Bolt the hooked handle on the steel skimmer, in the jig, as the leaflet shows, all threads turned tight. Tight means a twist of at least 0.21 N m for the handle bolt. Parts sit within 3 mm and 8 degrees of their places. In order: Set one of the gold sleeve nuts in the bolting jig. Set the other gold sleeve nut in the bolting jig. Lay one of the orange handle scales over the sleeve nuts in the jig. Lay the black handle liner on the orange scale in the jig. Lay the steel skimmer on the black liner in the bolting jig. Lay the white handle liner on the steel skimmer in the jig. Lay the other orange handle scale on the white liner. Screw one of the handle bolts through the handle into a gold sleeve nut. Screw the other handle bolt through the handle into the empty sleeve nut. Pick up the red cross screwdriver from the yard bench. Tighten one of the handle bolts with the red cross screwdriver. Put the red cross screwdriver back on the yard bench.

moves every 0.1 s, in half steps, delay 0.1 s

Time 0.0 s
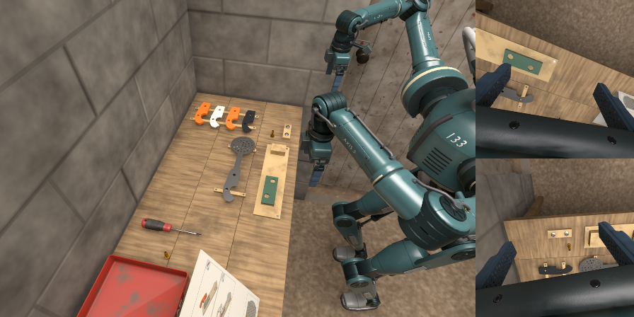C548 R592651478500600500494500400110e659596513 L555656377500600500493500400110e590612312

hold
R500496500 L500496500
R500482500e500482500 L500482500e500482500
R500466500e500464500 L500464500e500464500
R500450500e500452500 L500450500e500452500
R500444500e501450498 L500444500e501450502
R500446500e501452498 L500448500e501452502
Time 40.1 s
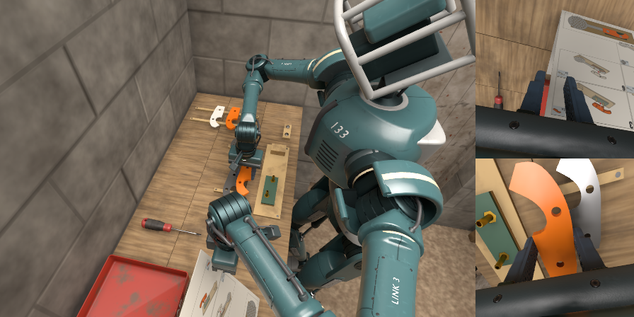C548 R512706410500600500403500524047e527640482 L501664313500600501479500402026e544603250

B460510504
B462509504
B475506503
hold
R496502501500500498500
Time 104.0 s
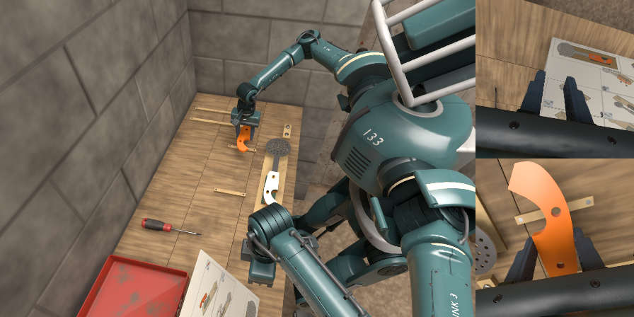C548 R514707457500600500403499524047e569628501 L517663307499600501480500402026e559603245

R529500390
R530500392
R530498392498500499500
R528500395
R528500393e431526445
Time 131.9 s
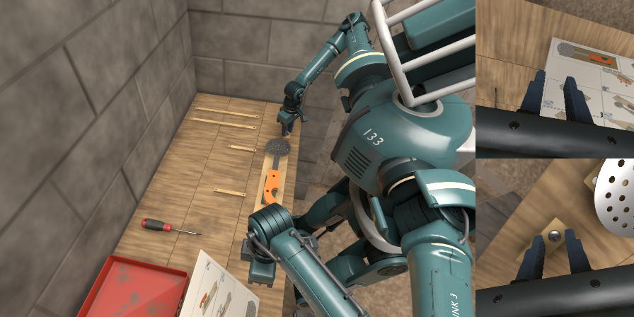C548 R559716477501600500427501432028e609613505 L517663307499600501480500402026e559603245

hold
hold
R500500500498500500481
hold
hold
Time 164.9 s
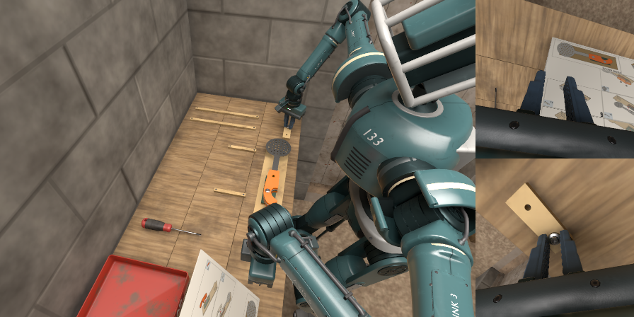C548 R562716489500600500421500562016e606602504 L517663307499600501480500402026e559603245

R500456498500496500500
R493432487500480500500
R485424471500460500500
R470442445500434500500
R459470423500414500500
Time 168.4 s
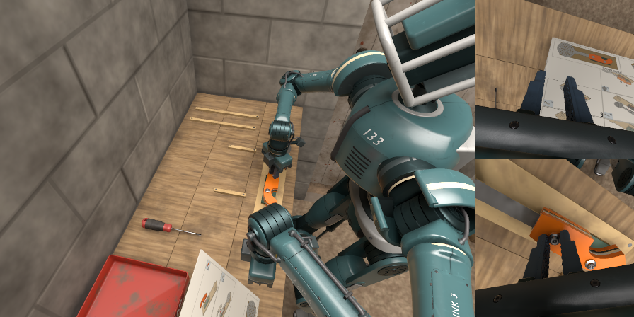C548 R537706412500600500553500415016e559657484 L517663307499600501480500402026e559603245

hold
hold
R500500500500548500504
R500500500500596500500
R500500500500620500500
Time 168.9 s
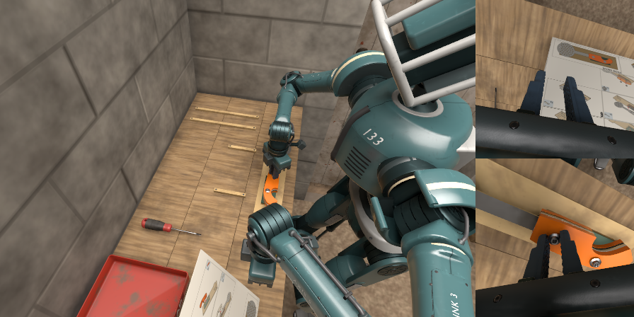C548 R537706412500600500523500403016e560659483 L517663307499600501480500402026e559603245

R500500500500620500500
R500500498500622500500
R501500498498622499500
R501500498498622499500e515518494
R501500498500622500500e506508499
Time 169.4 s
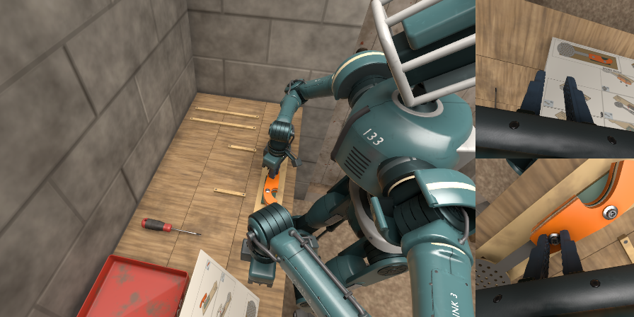C548 R538707412500600500425500434016e565665481 L517663307499600501480500402026e559603245

R501500498500622500500e501504498
R501500498500622500500e502500500
R501500498498622499500e499496502
R500500498498622499500e502502500
R500500498500622498500e500502500
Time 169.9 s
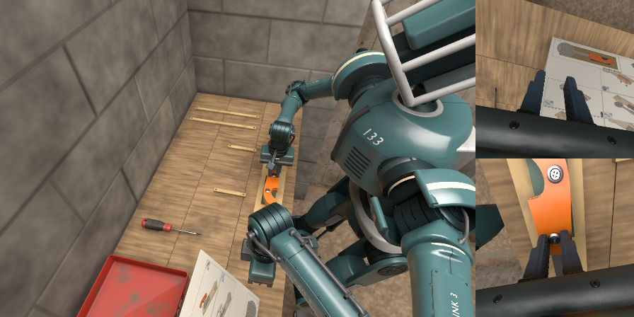C548 R538707412500600500407500536016e565666481 L517663307499600501480500402026e559603245

R500500498500622500500e498498499
R500500498500624500500e500498500
R500500498500622498500e500498500
R500500498500620498500e500500498
R500500498500622500500e501504498
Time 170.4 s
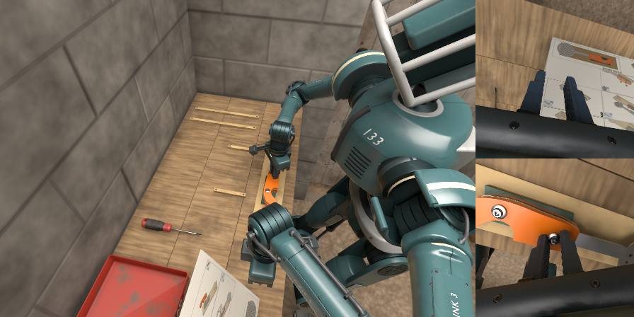C548 R538707412500600500489500599016e565665481 L517663307499600501480500402026e559603245

R500500498500622500500e500500500
R498500499500622500500e502502500
R498500499500622498500e502502500
R498500500500622500500e499498502
R498500500500622500500
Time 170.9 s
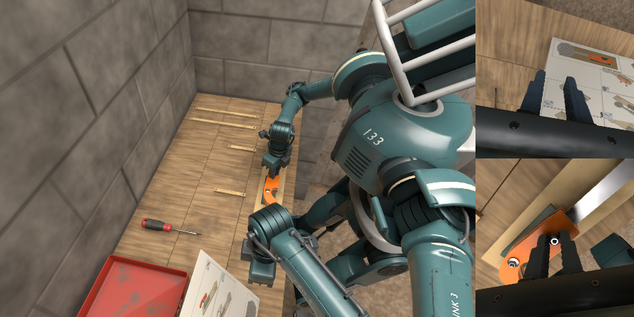C548 R538707412500600500583500556016e565666480 L517663307499600501480500402026e559603245

R498500500500614500500e515518492
R498500500500576500500
hold
hold
hold
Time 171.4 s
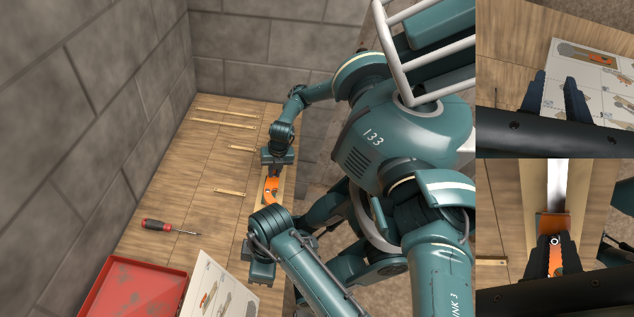C548 R538707412500600500600500505016e568669479 L517663307499600501480500402026e559603245

R500500500500452500510
R500500500500404500507
R500502500500380500500
R500502500499380502500
R502500501499378502500
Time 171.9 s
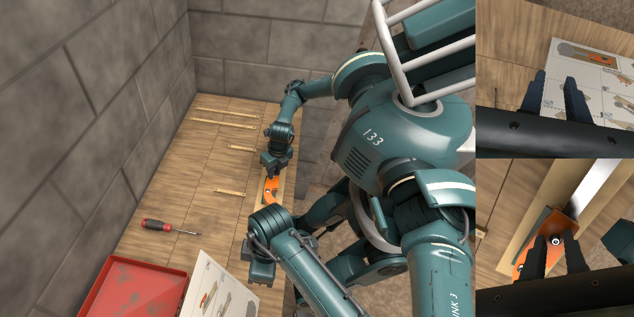C548 R537707412500600500569500572023e563663482 L517663307499600501480500402026e559603245

R502500500500380500500
R500500500500380500500
R500500500500378500500
R500500500498378500500
R502500500498380500500
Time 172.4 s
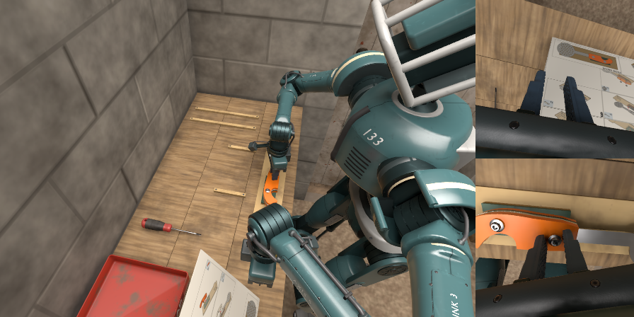C548 R538707412500600500468500595023e558656484 L517663307499600501480500402026e559603245

R500500500499380502500e481470507
R500500500500378502500
R500500500500380500500
R500500500500378500500
R500500500498378500500
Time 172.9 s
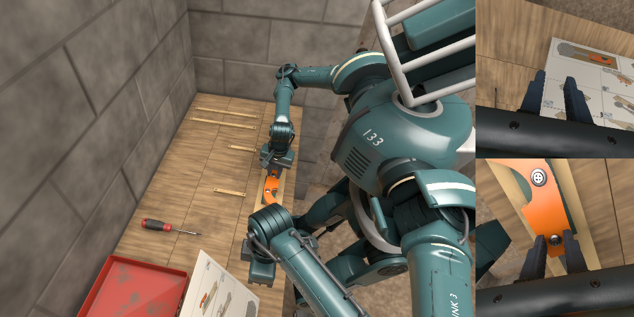C548 R538707412500600500402500518023e554649485 L517663307499600501480500402026e559603245

R500500500498378500500
R500500500498380500500
R500500500500378502500
R500500500500380502500e483474498
R500500498498380500500
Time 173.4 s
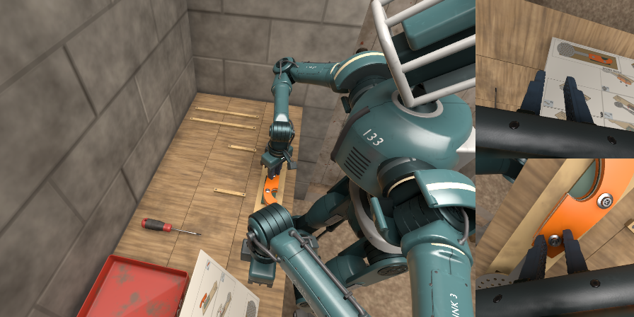C548 R538707412499600500439500421023e550643485 L517663307499600501480500402026e559603245

R500502500498380500500
R500502500500378500500
R500500500500378502500
R500500498498394500488
R500500500500476500500
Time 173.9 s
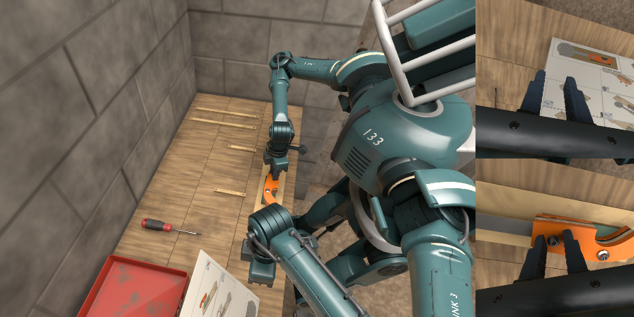C548 R537707412500600500537500407018e547638485 L517663307499600501480500402026e559603245

R500500500500564498500e504506501
R502500500501614498500
R502500500502624500500
R500500500502624500494
R500500500500626500500
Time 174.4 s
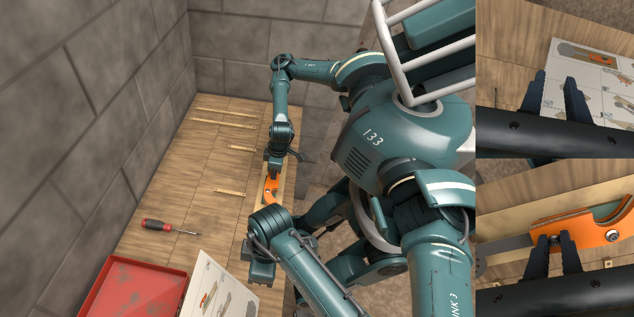C548 R538707412500600500455500411016e549642485 L517663307499600501480500402026e559603245

R500500500500624498500
R502500500500624498500
R502500500501624498500
R502500500501624498500
R502500500501624498500
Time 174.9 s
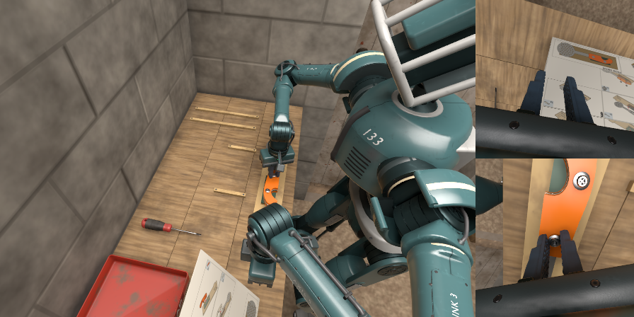C548 R538707412500600500400500500016e554649485 L517663307499600501480500402026e559603245

R502500500500626498500e513520495
R502500500500626498500
R502500500500624498500
R502500500501624498500
R502500500501622498500
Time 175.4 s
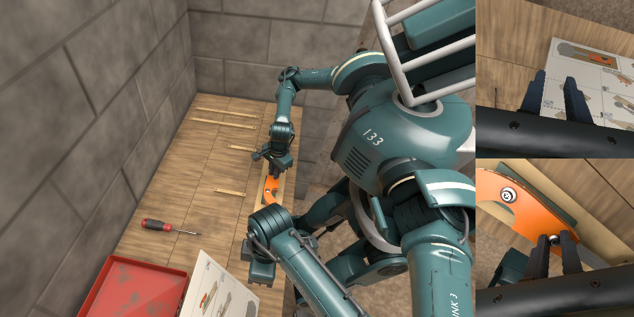C548 R538707412500600500456500590016e558655485 L517663307499600501480500402026e559603245

R502500500500624498500
R502500500500624498500
R502500500500624498500
R501500498501624498500
R501500498500624498500e518526488
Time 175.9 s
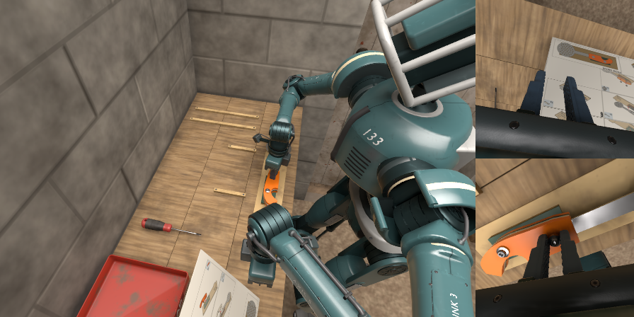C548 R538707412500600500561500579016e563663482 L517663307499600501480500402026e559603245

R502500500500624500500
R502500500500626500500
R500500500500616498500
R500500500500576498500
hold
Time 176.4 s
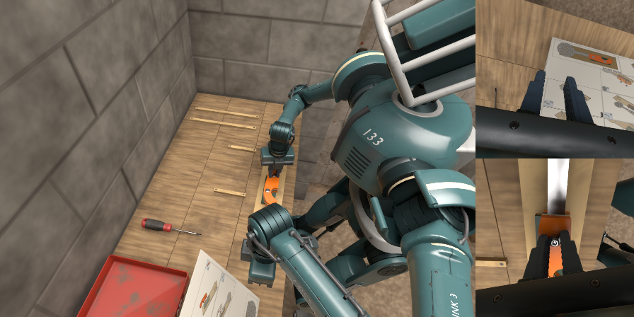C548 R538708412500600500600500494016e569670479 L517663307499600501480500402026e559603245

hold
R501500498500500500500
hold
hold
R502500500500450500510
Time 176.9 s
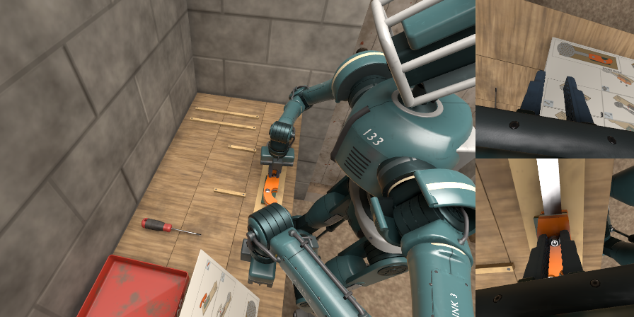C548 R538708412500600501600500491016e569670478 L517663307499600501480500402026e559603245

R502500500498402500507
R500500500498378500500
R498500500500376500500
R498500500500376500500
R500500500500376500500
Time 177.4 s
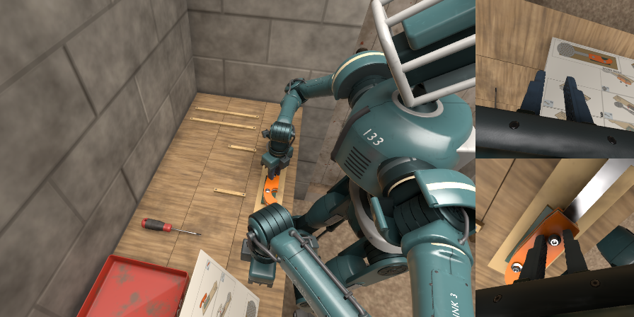C548 R538707412500600500561500579023e563662482 L517663307499600501480500402026e559603245

R500500500499376502500
R500500500499376502500
R498500500500376500500
R498500500500376500500e477468506
R500500500498376500500
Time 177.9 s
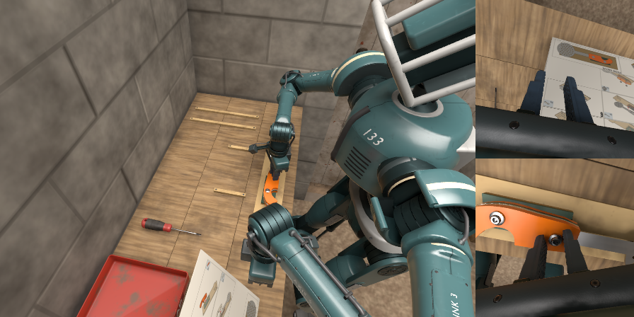C548 R538707412500600500457500590023e558655484 L517663307499600501480500402026e559603245

R500500500498376500500
R500500500498376500500
R500500500500376502500
R500500500499376502500
R500498498498376500500
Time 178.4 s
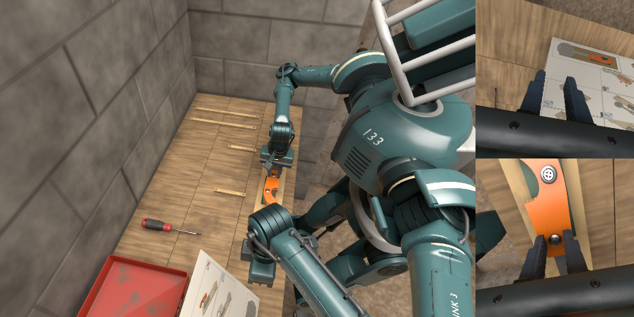C548 R538707412500600500400500502023e554648486 L517663307499600501480500402026e559603245

R500498498500376500500e480472501
R500500500500376500500
R500500500498376500500
R500500500498376500500
R500500500499376502500
